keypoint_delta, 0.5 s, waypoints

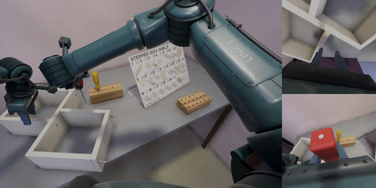R -253 279 424, -31 54 78, 93 0 37, 42. L -429 405 319, -29 95 -7, 23 0 -97, 40. Base. Head -22 42. Camera 580, 0 67 74, 100 0 0

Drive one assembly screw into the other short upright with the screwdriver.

R521493495507523480490537466 L500500500 B500500500
